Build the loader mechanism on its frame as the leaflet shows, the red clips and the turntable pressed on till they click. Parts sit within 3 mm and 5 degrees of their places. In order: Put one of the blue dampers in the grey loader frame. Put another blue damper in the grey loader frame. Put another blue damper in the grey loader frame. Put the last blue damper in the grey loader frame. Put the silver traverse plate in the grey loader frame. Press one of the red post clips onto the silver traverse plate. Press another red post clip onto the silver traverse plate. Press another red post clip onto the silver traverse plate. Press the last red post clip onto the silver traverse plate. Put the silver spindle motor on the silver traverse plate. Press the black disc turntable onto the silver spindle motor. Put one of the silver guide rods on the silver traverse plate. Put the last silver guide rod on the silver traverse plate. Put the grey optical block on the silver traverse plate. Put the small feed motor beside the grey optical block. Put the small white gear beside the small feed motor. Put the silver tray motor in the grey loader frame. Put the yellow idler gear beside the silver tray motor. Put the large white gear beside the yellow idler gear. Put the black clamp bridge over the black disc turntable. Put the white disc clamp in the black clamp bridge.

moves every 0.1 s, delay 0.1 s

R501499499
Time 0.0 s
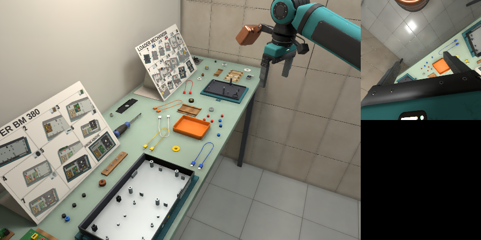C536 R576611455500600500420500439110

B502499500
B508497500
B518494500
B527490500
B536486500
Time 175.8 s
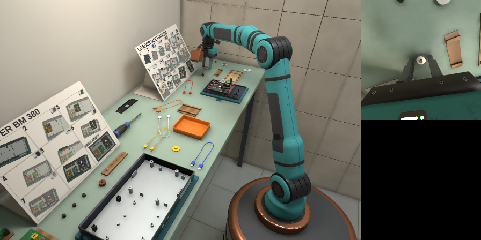C536 R538689644500600500581500441036

R500499498
hold
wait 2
R500499499500500500482
hold
hold
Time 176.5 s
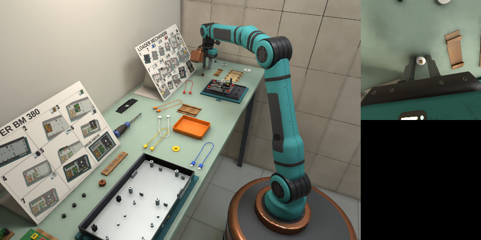C536 R538690644500600500581500441024

hold
R500497499
R500491499500500500494
R500481498
R499465493
R498454486
R496455470
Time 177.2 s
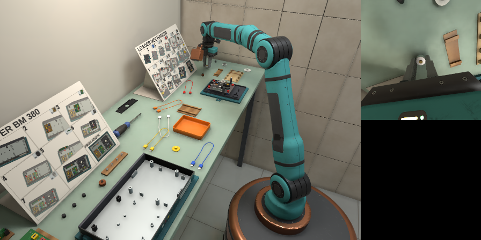C536 R538686644500600500581500441023

R494465455
R495478437
R499489424
R505495416
R510497413
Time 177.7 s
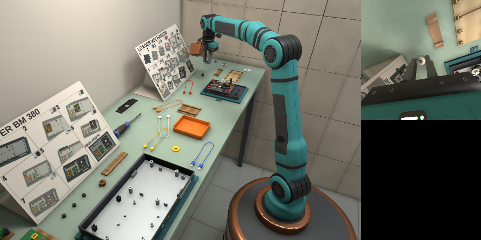C536 R537673627501600500581500441023

R517498414
R521498415
R527499416
R532499418
R537499420
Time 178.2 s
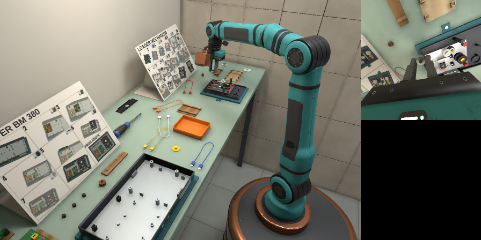C536 R544673595500600500581500441023

R541499423
R546500427
R549503434
R544512447
R535521461
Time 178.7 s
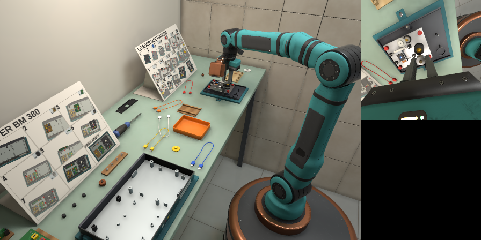C536 R560673566500600500581500441023

R522526477
R512524488
R505516495
hold
hold
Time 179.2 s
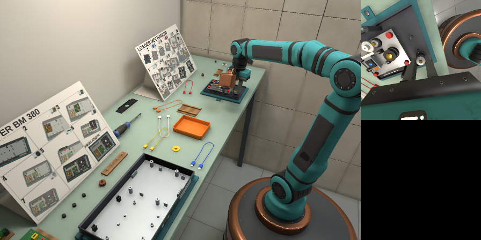C536 R569682557500600500581499441023

hold
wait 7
R500500499
R500501499
R500502499
R501503499
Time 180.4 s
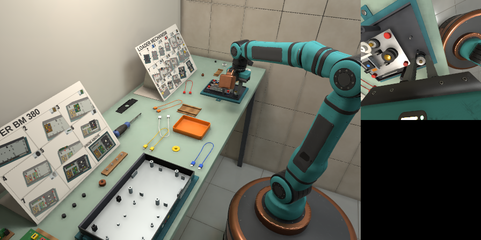C536 R569683557500600500581500441023

R501504499
R501505499
R500506499
R499506499
hold
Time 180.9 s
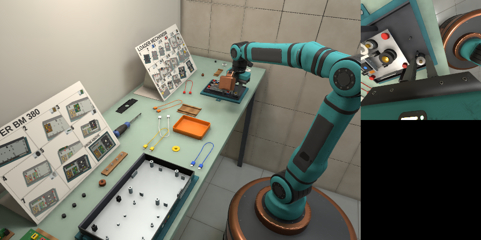C536 R569685556500600500581499441023

hold
hold
hold
R500499499500500501515
R500499499500500501508
hold
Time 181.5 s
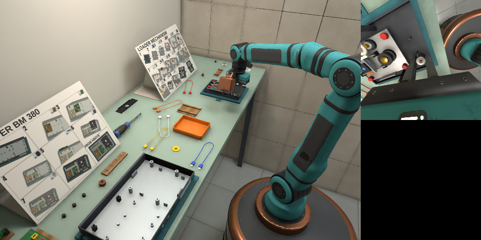C536 R569686556500600500581499441033

hold
R501496499
R500488499
R496481494
R488476484
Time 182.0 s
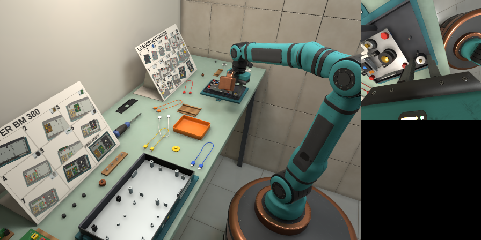C536 R569685556500600500581500441031

R477478469
R464484453
R454491441
R448495433500500500500
R445497430
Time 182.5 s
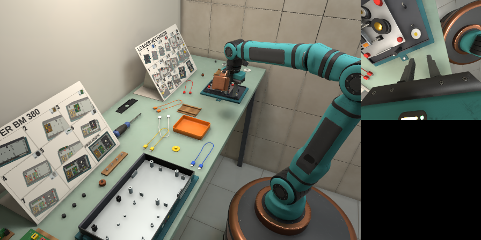C536 R558678542500600500581500441031

R444498429
R444497428
R445497428
R445497428
R445497428
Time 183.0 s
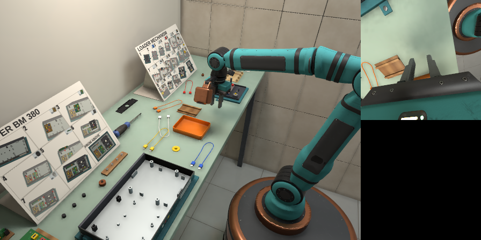C536 R537677515501600501580500441031

R444498428
R444498428
R444498428
R444498428
R444497428
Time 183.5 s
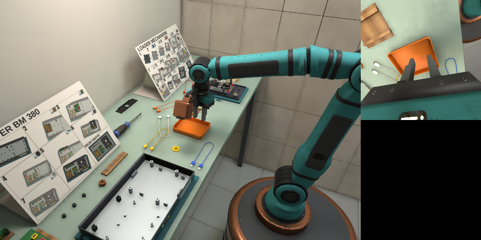C536 R516677488501600501580500441031

R445498429
R449499434
R457503443
R467506456
R480511472
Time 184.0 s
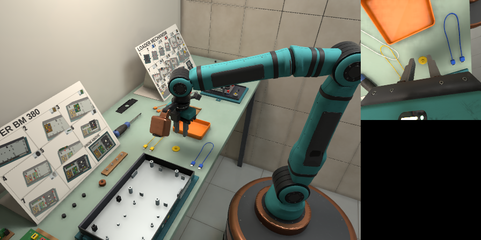C536 R497677463501600501580500441031

R490511486
R497509495
R500504498
hold
hold
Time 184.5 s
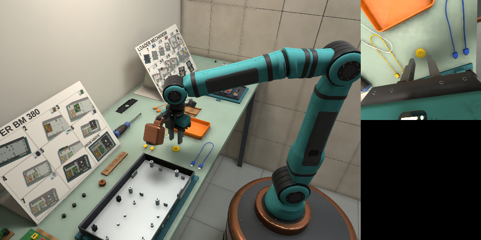C536 R493680458500600500581500441031

hold
hold
hold
hold
R502498501
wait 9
R501506500500500500493
R501513500
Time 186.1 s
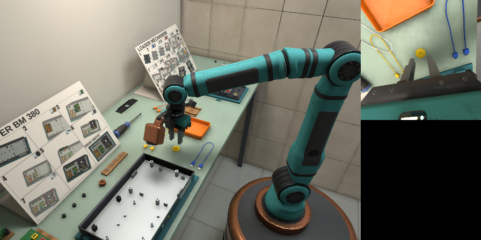C536 R493680458500600500581500441031

R501521500
R501525500
R501523500
R501518500
hold
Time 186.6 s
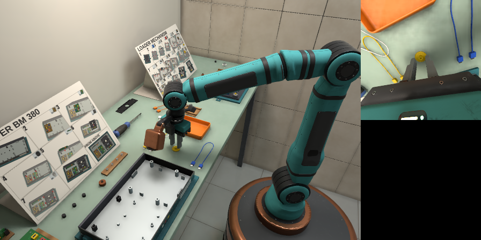C536 R493687458500600500581500441024

hold
hold
hold
R501499500500500500484
hold
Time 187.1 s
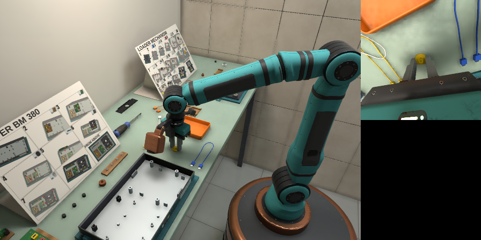C536 R493690458500600500581500441024

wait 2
R501498500
R501491500500500500497
R502482501
R506468505
R512460512
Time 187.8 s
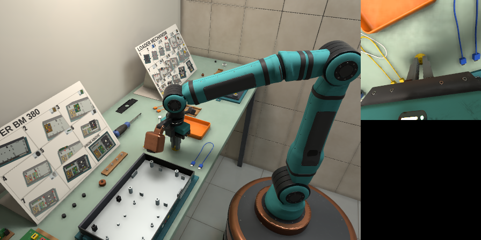C536 R493688458501600500581500441011

R522463526
R533473540
R543485554
R550492562
R554496566
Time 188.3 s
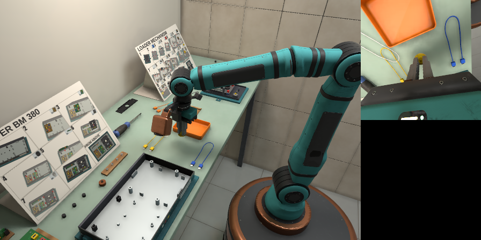C536 R501677469500600500581500441011

R555497568
R556498569501500500500
R556497569
R556498569
R556497569
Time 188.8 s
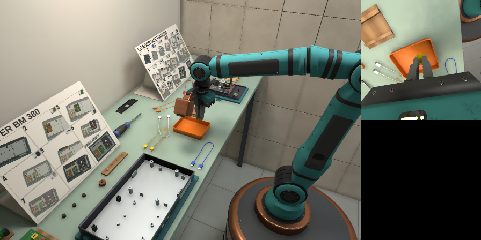C536 R521676495500600499581500441011

R556498569
R556498569
R556498569
R556498569
R556498570
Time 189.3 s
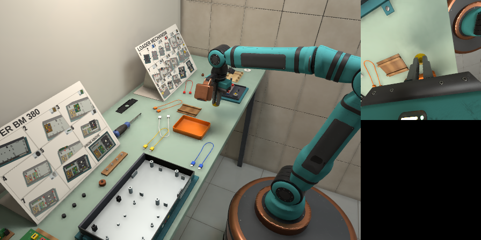C536 R541675521499600499581500441011

R556498569
R556498569
R554498566
R548501559
R540504548
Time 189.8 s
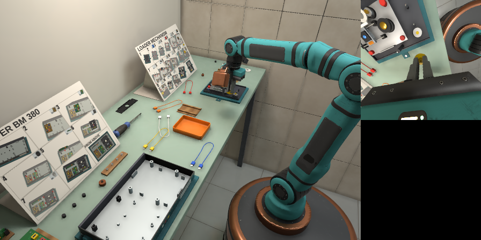C536 R561674548499600499581500441011

R527508532
R516511519
R507510508
hold
hold
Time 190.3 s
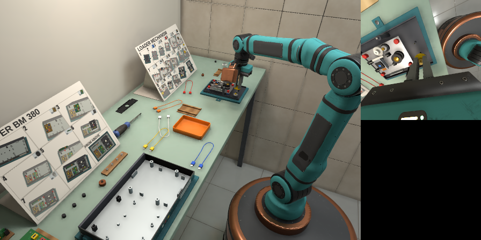C536 R571677561500600499581500441011

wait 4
R500499499
hold
hold
hold
R500499499
hold
hold
hold
R500500499
R500501499
R500503499
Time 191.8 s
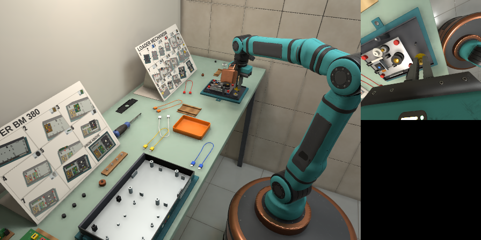C536 R571678561500600500581500441011

R501505499
R501506499
R501507499
R500507499
R500507499
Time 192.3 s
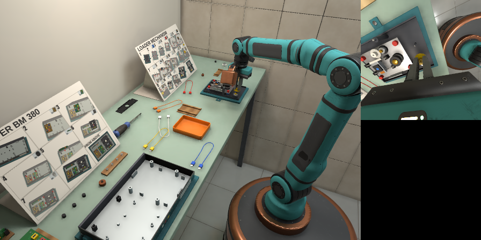C536 R571680561500600500581500441011

R500507499
R500506499
hold
hold
hold
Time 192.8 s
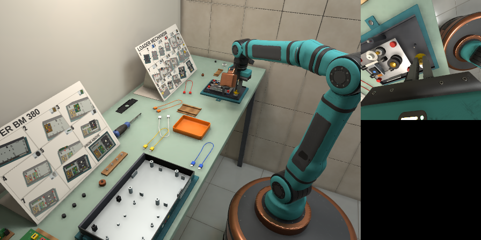C536 R571683561500600500581500441011

R501499500500500500513
hold
hold
R500499499
R500498499
R501492500
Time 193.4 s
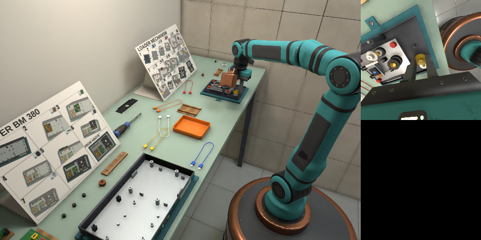C536 R571683561500600500581500441024

R503486504500502500500
R508484518500504500500
R515486535500508500500
R522491555500512500500
R528493569500517500500
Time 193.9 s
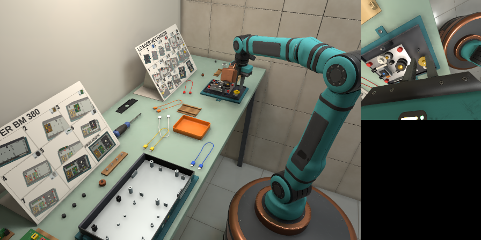C536 R573679567500600500578500437024

R532495578500520500500
R534496581501522500500
R535496582501523500500
R535496582501524499500
R535496582501524499500
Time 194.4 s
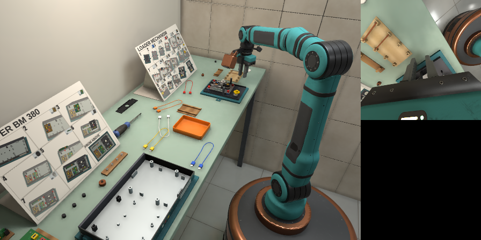C536 R585677597499600499558500419024

R534496582501524499500
R533497581501522499500
R531498577501520499500
R527501567501516499500
R522504553501512500500
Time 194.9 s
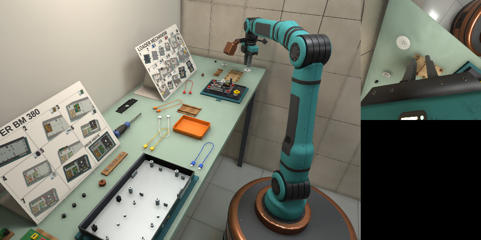C536 R597677628500600499532499405024

R514508533
R508511517
R503509506
hold
hold
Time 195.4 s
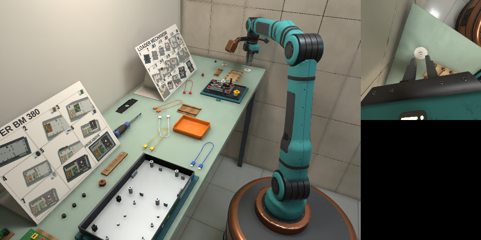C536 R601680640500600500524500403024

hold
hold
hold
hold
R499498498
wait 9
R500505499
R500512499
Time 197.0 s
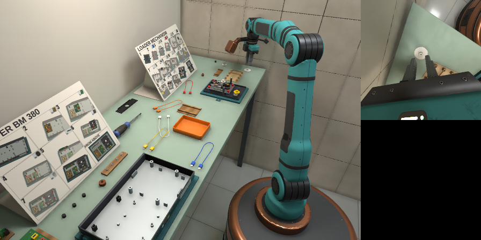C536 R601680640500600500524500403024

R500520499
R500523499
R499521499
R499516498
R499510498
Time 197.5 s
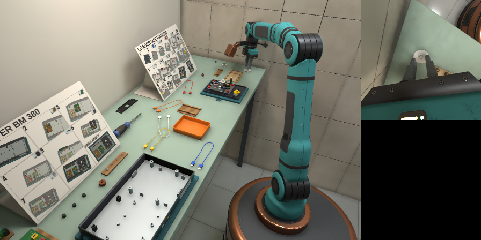C536 R601687640500600500524500403024

hold
R500500499
hold
hold
R500498499500500500485
hold
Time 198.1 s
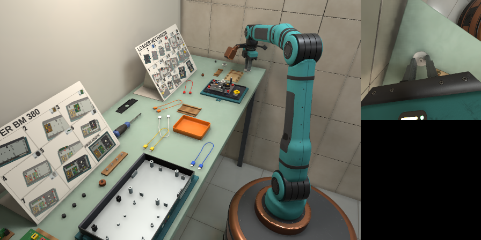C536 R601690640500600500524500403024

hold
hold
R500495499
R500487498500500500497
R499475495
R496462489
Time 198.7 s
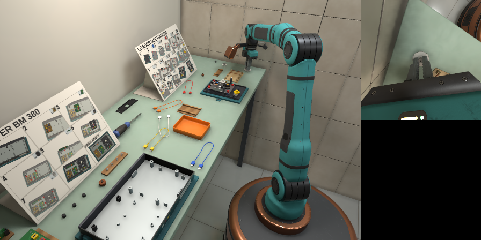C536 R601688640500600500524500403011

R491460476
R484467459
R478479443
R473488430
R470493422
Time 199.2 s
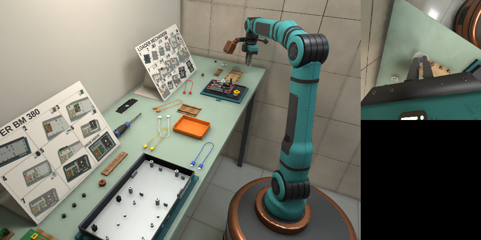C536 R596677628500600500524500403011

R469494418
R468495417500501500500
R469494417
R468495417
R469496418
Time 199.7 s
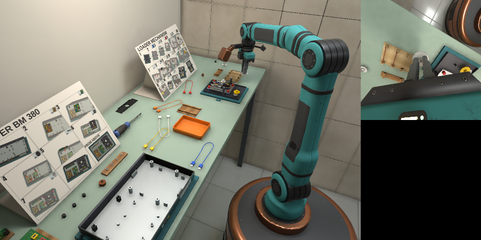C536 R585675597500600500523500403011

R471499425
R476502436
R482506453
R489510471
R495510486
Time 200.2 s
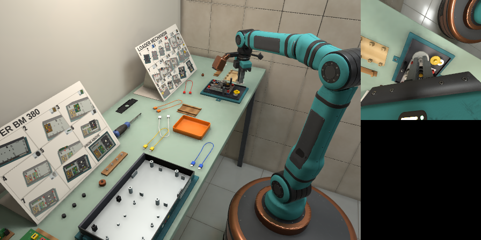C536 R576676571500600501523500403011

R498507494
hold
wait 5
R501499500
hold
hold
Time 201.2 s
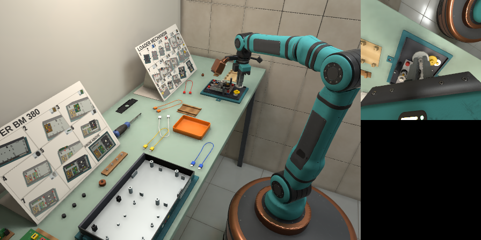C536 R575678569500600500523500403011

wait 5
R500500499
R501501499
R501503500
R501505500
R501506500
